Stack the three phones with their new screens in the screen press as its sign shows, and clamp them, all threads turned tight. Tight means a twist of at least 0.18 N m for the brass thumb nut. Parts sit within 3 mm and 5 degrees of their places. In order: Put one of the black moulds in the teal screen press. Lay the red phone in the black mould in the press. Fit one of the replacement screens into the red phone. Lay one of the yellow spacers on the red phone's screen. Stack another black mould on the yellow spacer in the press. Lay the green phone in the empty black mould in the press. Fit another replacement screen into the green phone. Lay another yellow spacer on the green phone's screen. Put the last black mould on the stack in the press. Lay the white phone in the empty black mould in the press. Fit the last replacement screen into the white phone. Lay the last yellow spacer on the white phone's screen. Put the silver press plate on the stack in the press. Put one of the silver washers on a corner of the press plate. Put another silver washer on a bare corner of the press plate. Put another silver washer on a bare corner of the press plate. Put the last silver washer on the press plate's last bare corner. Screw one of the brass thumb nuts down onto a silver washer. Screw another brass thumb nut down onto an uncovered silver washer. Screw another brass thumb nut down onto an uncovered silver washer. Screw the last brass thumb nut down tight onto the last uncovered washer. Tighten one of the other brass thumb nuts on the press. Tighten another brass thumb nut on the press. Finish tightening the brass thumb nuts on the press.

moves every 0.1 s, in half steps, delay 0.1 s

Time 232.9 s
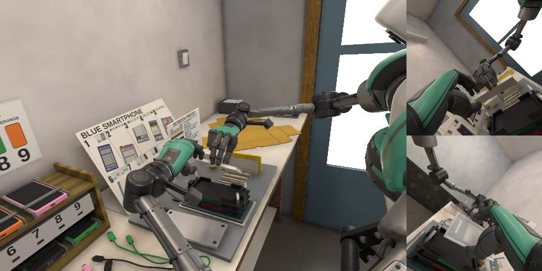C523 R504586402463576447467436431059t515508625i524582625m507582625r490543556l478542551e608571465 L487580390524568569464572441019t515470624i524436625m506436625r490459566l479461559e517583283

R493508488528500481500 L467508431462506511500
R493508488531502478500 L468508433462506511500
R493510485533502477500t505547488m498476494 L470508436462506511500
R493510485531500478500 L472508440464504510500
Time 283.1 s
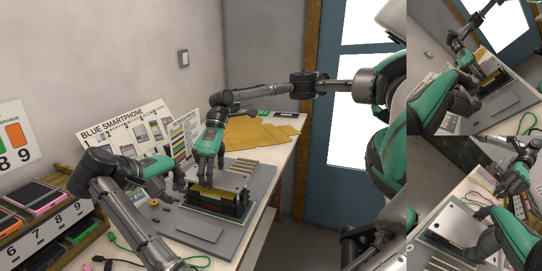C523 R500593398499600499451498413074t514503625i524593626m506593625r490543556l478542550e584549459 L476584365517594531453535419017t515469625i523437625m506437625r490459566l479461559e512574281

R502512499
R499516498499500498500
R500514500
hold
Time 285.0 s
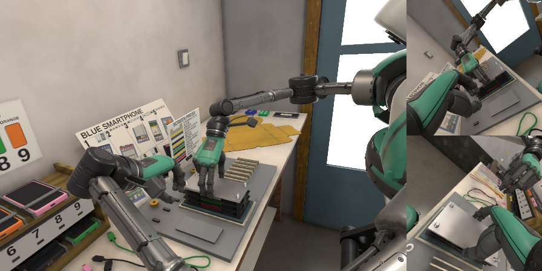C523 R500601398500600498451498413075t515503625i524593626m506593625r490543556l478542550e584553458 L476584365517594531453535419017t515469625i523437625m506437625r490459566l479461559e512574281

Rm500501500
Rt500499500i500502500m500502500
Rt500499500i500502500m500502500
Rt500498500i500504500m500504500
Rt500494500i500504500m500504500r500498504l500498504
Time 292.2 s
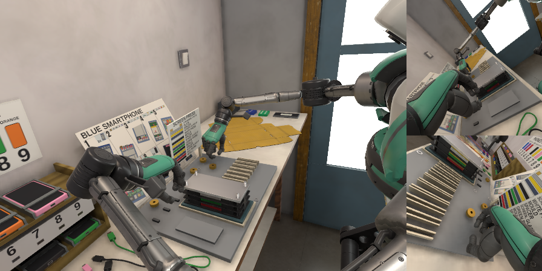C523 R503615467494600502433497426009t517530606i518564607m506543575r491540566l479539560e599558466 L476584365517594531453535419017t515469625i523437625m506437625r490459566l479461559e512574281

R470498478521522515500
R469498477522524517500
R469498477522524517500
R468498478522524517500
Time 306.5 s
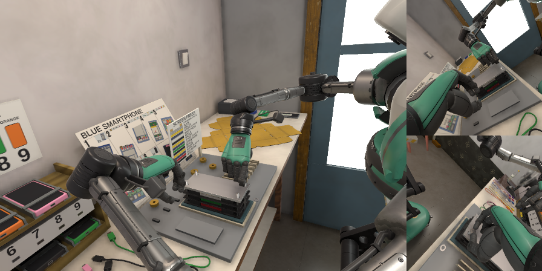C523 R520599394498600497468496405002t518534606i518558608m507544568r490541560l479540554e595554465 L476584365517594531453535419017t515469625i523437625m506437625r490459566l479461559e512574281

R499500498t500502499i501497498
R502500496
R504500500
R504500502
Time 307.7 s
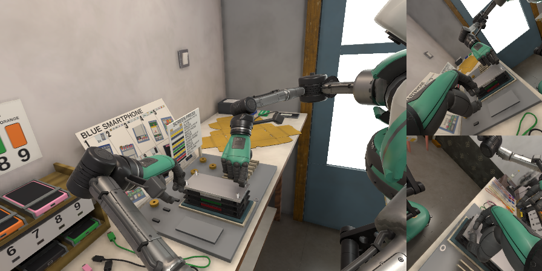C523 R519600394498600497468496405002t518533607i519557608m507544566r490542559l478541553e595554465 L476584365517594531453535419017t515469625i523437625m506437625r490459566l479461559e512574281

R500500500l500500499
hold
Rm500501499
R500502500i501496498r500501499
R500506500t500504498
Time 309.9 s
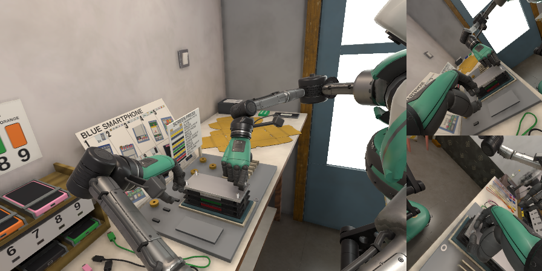C523 R519602394498600497468496405007t518531607i518562608m506544571r490541562l478540556e595555465 L476584365517594531453535419017t515469625i523437625m506437625r490459566l479461559e512574281

Rm500500502l500500502
Rm500500502r500500502l501499502
Rr500500502
R500484500t500498500i500502500r500500502
R500460500e497478502
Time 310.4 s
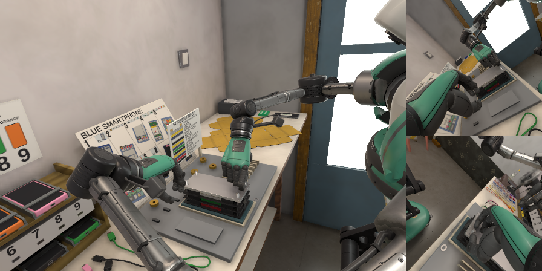C523 R519602394498600497468496405007t518531607i518562608m506544574r490541565l479539559e595555465 L476584365517594531453535419017t515469625i523437625m506437625r490459566l479461559e512574281

R485446514500502500500
R463446535500506500500
R440464555500508500500
R429484567500510500500r500499501
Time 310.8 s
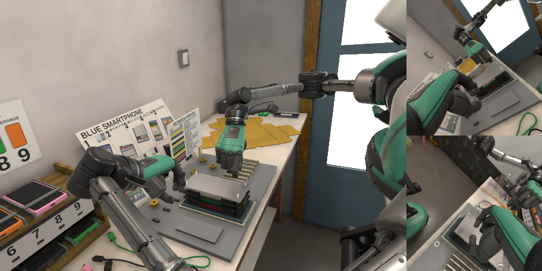C523 R515592399498600496465496406009t518530607i518564608m506544574r490541565l479539559e594551465 L476584365516594531453535419017t515469625i523437625m506437625r490459566l479461559e512574281

R422500571500510500500e467496480
R420504572500510500500e462494476
R421504574503512501500
R423508573503512501500
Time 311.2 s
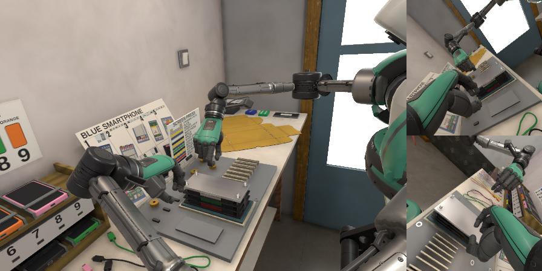C523 R499591413498600496459496409009t518530607i518564608m506544574r490540566l479539559e587550461 L476584365516594531453535419017t515469625i523437625m506437625r490459566l479461559e512574281

R427524568501510502500
R435550559500508500500
R453576543503506501500
R474592523503504501500
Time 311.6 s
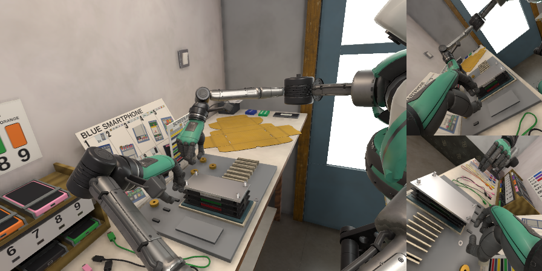C523 R484598426498600496453496412009t518530607i518564608m506544574r490540566l479539559e578552453 L476584365516594531453535419017t515469625i523437625m506437625r490459566l479461559e512574281

R492588510e491532482
R499568503e496524490
R500540500e499514494
hold
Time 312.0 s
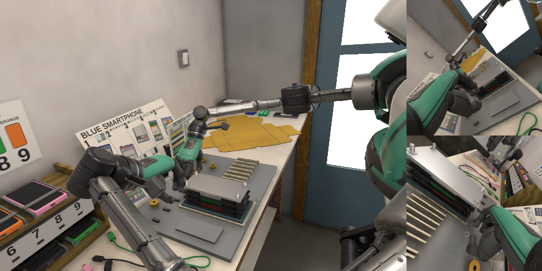C523 R482614429498600497452496412009t518530607i518564608m506544574r490540566l479539559e574558448 L476584365517594531453535419017t515469625i523437625m506437625r490459566l479461559e512574281

hold
hold
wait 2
R500516500
R499530498
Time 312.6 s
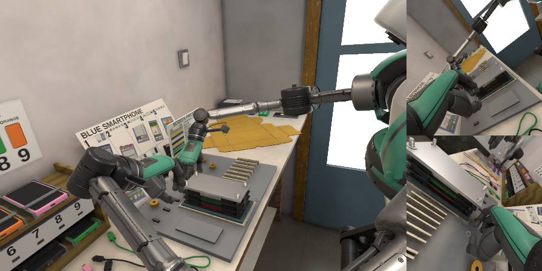C523 R482615429498600497452496413009t518530607i518564608m506544574r490540566l479539559e574559448 L476584365517594531453535419017t515469625i523437625m506437625r490459566l479461559e512574281

R499532498
R500522500
R500512500
R500504500
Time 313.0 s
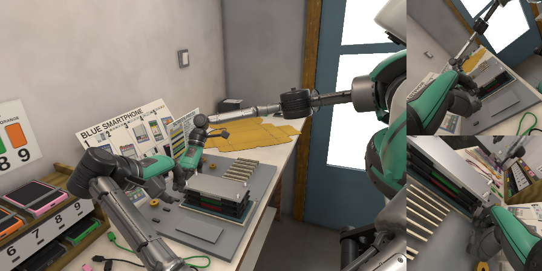C523 R482621428498600497452496413009t518530607i518564608m506544574r490540566l479539559e573562446 L476584365517594531453535419017t515469625i523437625m506437625r490459566l479461559e512574281

hold
hold
Rt500503500i500497500
Rt500505500i500495500
hold
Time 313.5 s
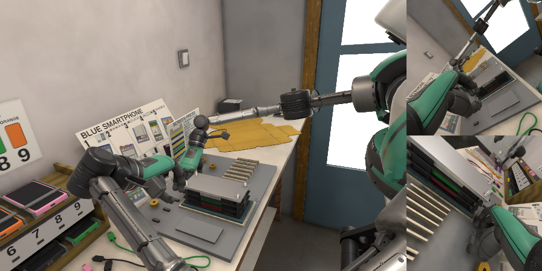C523 R482621428498600497452496413008t518530606i518563608m506544574r490540566l479539559e573562446 L476584365517594531453535419017t515469625i523437625m506437625r490459566l479461559e512574281

Ri501495500
Rt500502500i501495500
Ri501495500
Rt500499499i500499499r500500499
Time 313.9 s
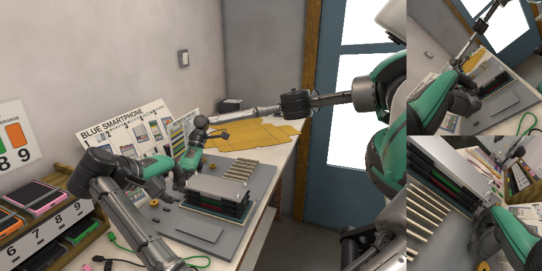C523 R482621428497600497452496413002t518534607i519558608m506544574r490540566l479539559e573562446 L476584365517594531453535419017t515469625i523437625m506437625r490459566l479461559e512574281

R501502502500502500500t500502498i500497498m500500497r500500497l500501498
Ri500497497l501500497
Rt501504498i501496498m500500497r500500497
Ri501495498m500500497r500500497l501500498
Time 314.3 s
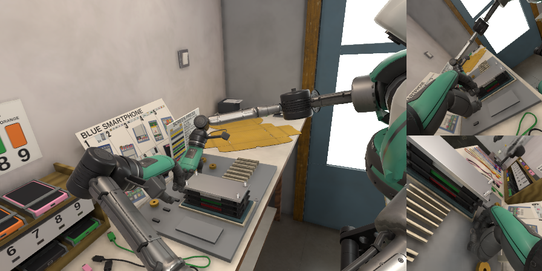C523 R482621428497600497451496413002t518534606i518558607m506544571r491540564l479539557e574562446 L476584365517594531453535419017t515469625i523437625m506437625r490459566l479461559e512574281

Rm500500497r500500497l500500498
Rm500500497r500500497l500500498
R500498500t500504498m500500497r500500497l500500498
R500488500
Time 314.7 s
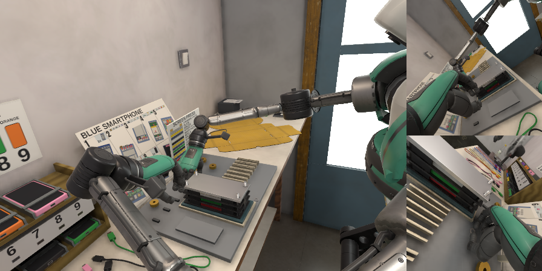C523 R482621428497600497451496413002t518534606i519558608m506544568r491540560l479539555e574562446 L476584365517594531453535419017t515469625i523437625m506437625r490459566l479461559e512574281

R502472499500498500500m500500497r499501497l500501498
R502444499
R502420499t500503499i500496498m500501498
R505402497t500501499i500497499m500501500r500502500l500501500
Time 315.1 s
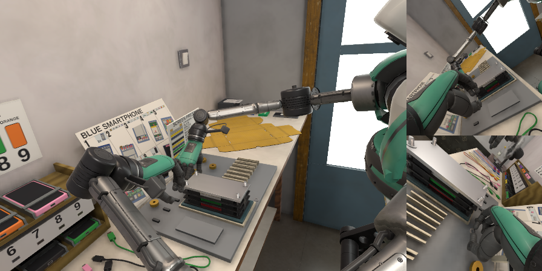C523 R482614428497600497452496413002t518534606i518558608m506544565r490540557l479540552e574560448 L476584365517594531453535419017t515469625i523437625m506437625r490459566l479461559e512574281

R509398488500498500500m500500502r500502501l500500501e511454522
R525418461500496500500r500501502l500500502e520464530
R542446434500492500500m500499502r500500502e531480532
R557476416499490498500e532496530
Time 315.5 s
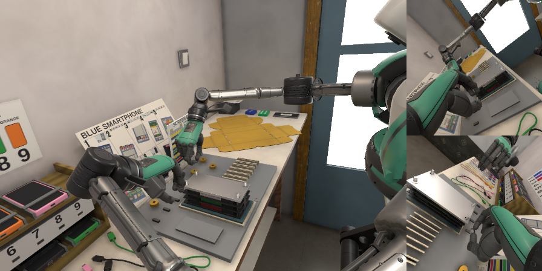C523 R486596423497600497453496412002t518534606i518558608m506544566r490542559l478541554e577552453 L476584365517594531453535419017t515469625i523437625m506437625r490459566l479461559e512574281

R561490411497490499500e529500524
R563502408497490499500t500502499i501496498
R561502409500490500500t500503499m500501500r500500499l501500499
R560502407499490498500i501495497m500501499r500501498
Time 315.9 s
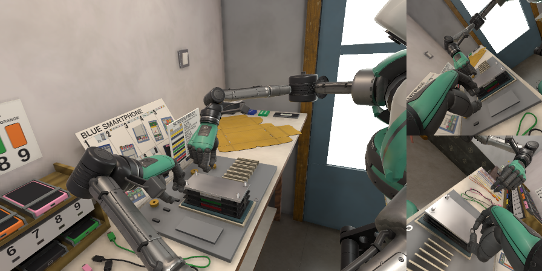C523 R498594405497600497460496408002t518534606i518558608m506544567r490542560l478541554e583551458 L476584365517594531453535419017t515469625i523437625m506437625r490459566l479461559e512574281

R560500407499490498500t500504498m500501498l500501498e505498504
R559504412499490498500t500503499i500497498e501496502
R552506424500492500500t500502499e497498499
R534516449i500498499m500500501r500500501l501499501e499508498
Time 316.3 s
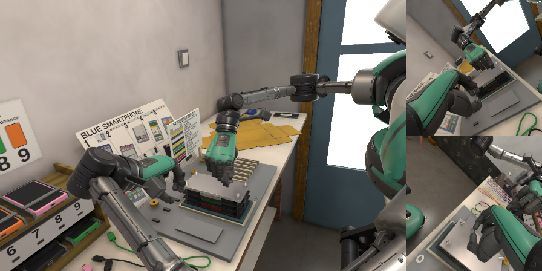C523 R510595386498600497466497406003t518534607i518558608m506545565r490542558l478541552e585551459 L476584365517594531453535419017t515469625i523437625m506437625r490459566l479461559e512574281

R516524476498498501500m500499502r500499502l501499502e499510498
R505520492
Rm500500502
hold
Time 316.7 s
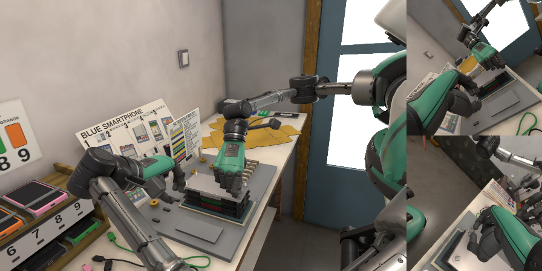C523 R513599381498600497468496405002t518533607i518558608m506544567r490542560l479540554e584553459 L476584365517594531453535419017t515469625i523437625m506437625r490459566l479461559e512574281

hold
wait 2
R499498503
hold
hold
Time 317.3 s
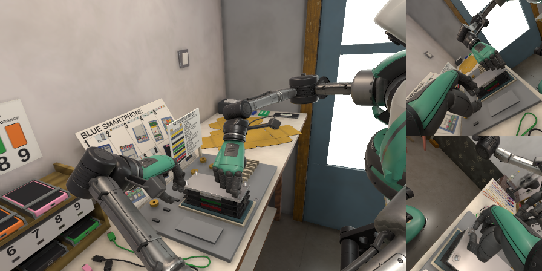C523 R513598382498600497468496405002t518533607i518558608m506544567r490542560l479540554e584553459 L476584365517594531453535419017t515469625i523437625m506437625r490459566l479461559e512574281

hold
R497502499
R496504500
R497506499
R499504498
R498502497
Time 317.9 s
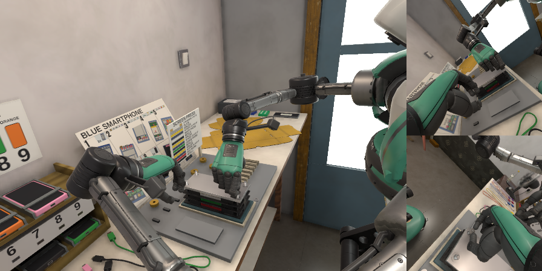C523 R513599382498600497467496406002t518533607i518558608m506544567r490542560l479540554e584553459 L476584365517594531453535419017t515469625i523437625m506437625r490459566l479461559e512574281

R496500498
R501500497
R503500498t500503499i500497499r500500501l500500501
R504500500
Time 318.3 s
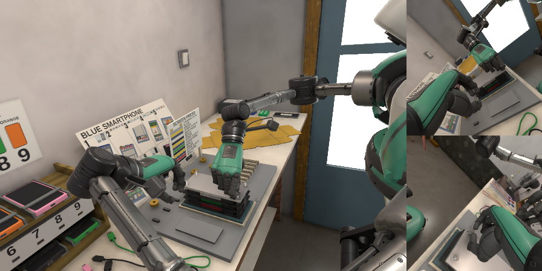C523 R512600382498600497468496406002t517533607i518557608m506544567r490542560l479540554e584553458 L476584365517594531453535419017t515469625i523437625m506437625r490459566l479461559e512574281

R504500502
R501498502
R498498501
R498500501
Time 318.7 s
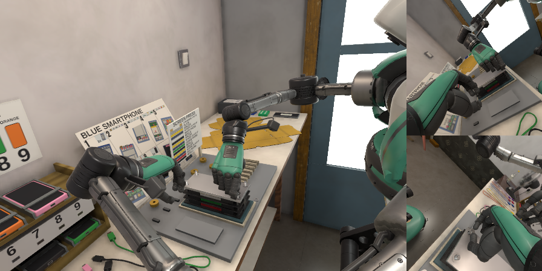C523 R513600382498600497468496405002t517534607i518558608m506544567r490542561l479540555e584554459 L476584365517594531453535419017t515469625i523437625m506437625r490459566l479461559e512574281

R499500498
R501502497
R502502499
hold
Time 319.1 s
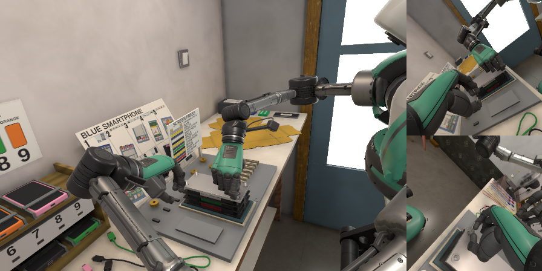C523 R512600382498600497468496405002t517534607i518557608m506544567r490542561l479540555e584554458 L476584365517594531453535419017t515469625i523437625m506437625r490459566l479461559e512574281

hold
hold
R500502500
R500506500
R502510499
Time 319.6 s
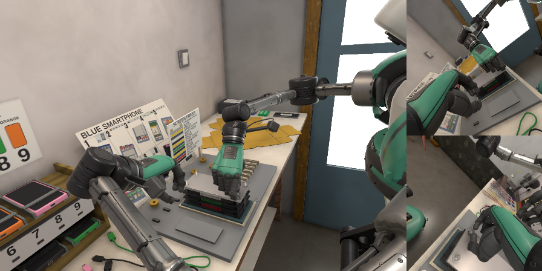C523 R512600382498600497467496406002t517534607i518557608m506544567r490542561l479540555e584554458 L476584365517594531453535419017t515469625i523437625m506437625r490459566l479461559e512574281

R502510499
hold
hold
hold
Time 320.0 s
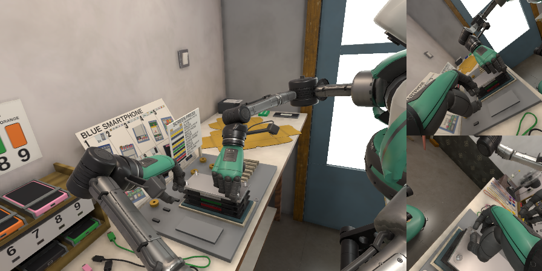C523 R512602382498600497467496406002t517534607i518557608m506544567r490542561l479540555e584555458 L476584365517594531453535419017t515469625i523437625m506437625r490459566l479461559e512574281

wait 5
Rt501501499i500499499
Rt500500499i500499500
Rt500499500i500501500
Rt500498500i500502500
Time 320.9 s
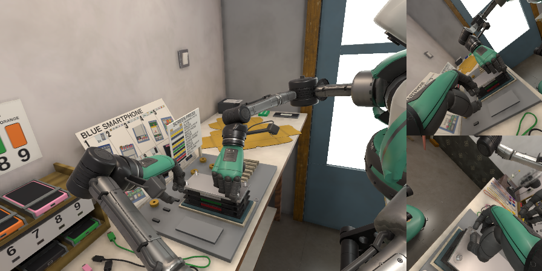C523 R512602382498600497468496406003t517533606i518557608m506544567r490542561l479540555e584555458 L476584365517594531453535419017t515469625i523437625m506437625r490459566l479461559e512574281

Rt500497501i500503500
Rt500499500i499504500m500500502r500500502l500500502
Rm500499504r500498503
Rm500500502r500498503
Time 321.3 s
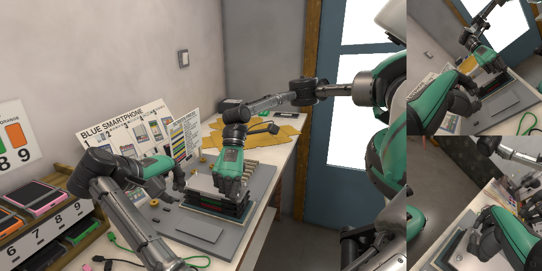C523 R513602381498600497468496405007t517531607i518561608m506544569r490541562l478540556e584555458 L476584365517594531453535419017t515469625i523437625m506437625r490459566l479461559e512574281

Rm500500502r500499503l500500502
Ri500500499m500500502
Rm500499503
Rm500500502r500500501l501499502
Rm500500502
R502486499t501498500i500502500l500499501
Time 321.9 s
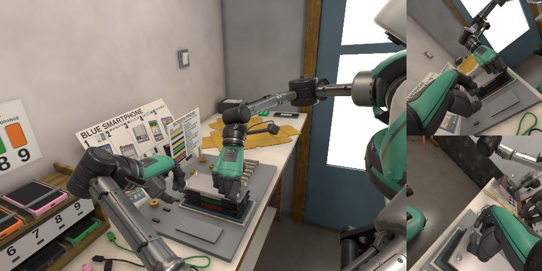C523 R512602382498600497468496406006t517531607i518562608m506543573r490540566l479540559e584555458 L476584365517594531453535419017t515469625i523437625m506437625r490459566l479461559e512574281

R502462499
R489446513502502503500t500499500
R468446536505506509500
R447462558509510515500e503472505
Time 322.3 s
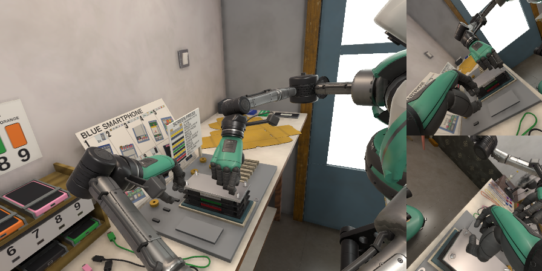C523 R511594383496600498467497406009t518530607i518564608m506543574r490540566l478539560e584552459 L476584365517594531453535419017t515469625i523437625m506437625r490459566l479461559e512574281

R433482571511512519500
R430498578513514520500
R429502579513514520500
R429502579513514520500
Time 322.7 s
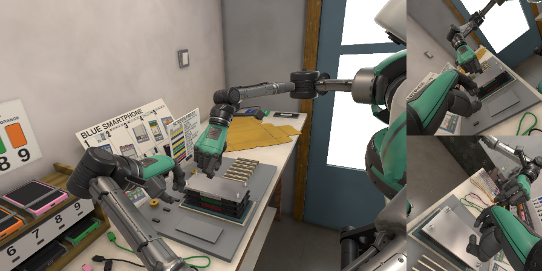C523 R497591398484598506459499409009t517530607i518564608m506543574r490540566l478539560e585549459 L476584365517594531453535419017t515469625i523437625m506437625r490459566l479461559e512574281

R430502578512514523500e497496499
R430504578512516523500e496494498
R429502579514516522500
R428502577514514522500
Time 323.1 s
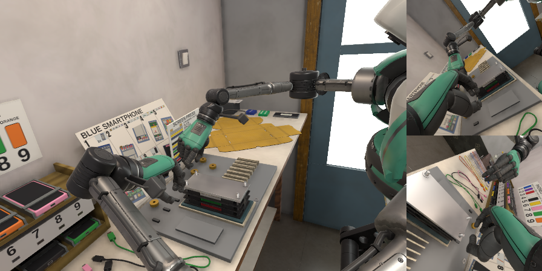C523 R482591415471594517449499414009t517530607i518564608m506543574r490540566l478539560e584548459 L476584365517594531453535419017t515469625i523437625m506437625r490459566l479461559e512574281

R429506576514514522500
R433520574511514522500
R437542566510512520500
R451568551509510515500e483530480
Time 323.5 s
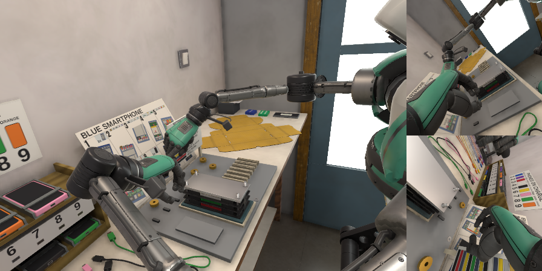C523 R467594431460587527441498419009t517530607i518564608m506543574r490540566l478539560e581550456 L476584365517594531453535419017t515469625i523437625m506437625r490459566l479461559e512574281

R471588529506506510500e487536482
R487588513
R498574504l500500501
R498548501
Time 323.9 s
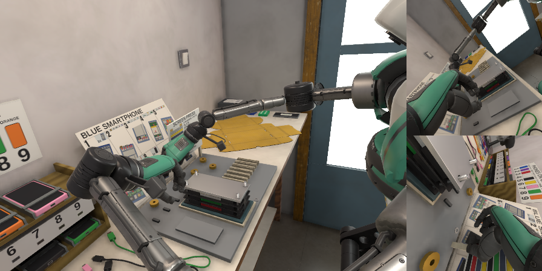C523 R462610437455583532438498421009t517530607i518564608m506543574r490540566l479539558e578558453 L476584365516594531453535419017t515469625i523437625m506437625r490459566l479461559e512574281

R498526501
Rl500500502
hold
hold
R498520501l499499503
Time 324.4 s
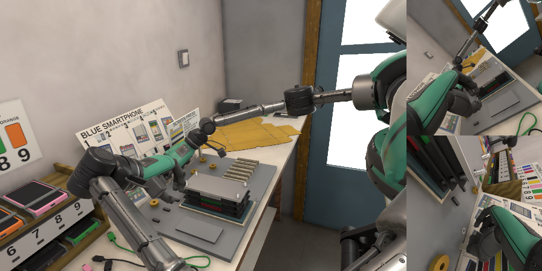C523 R462614437455583533438498421009t517530607i518564608m506543574r490540566l479540558e578561452 L476584365516594531453535419017t515469625i523437625m506437625r490459566l479461559e512574281

R498534501
R498536501
R498526501
R498516501
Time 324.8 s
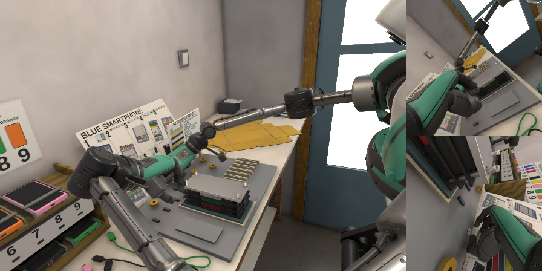C523 R462618437455583533438498421009t517530607i518564608m506543574r490540566l479539559e578563450 L476584365516594531453535419017t515469625i523437625m506437625r490459566l479461559e512574281

Rl499500503
hold
hold
Rt500505500i500495500l499500501
Rl500500501
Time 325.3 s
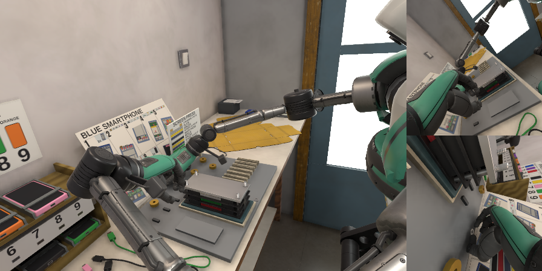C523 R462620437455583533438498421009t517530607i518564608m506543574r490540566l479539559e578564450 L476584365516594531453535419017t515469625i523437625m506437625r490459566l479461559e512574281

R498502501i500495500
R500500500i500495500l500500501
Rt500501500i500495500
Rt500498500i500499500
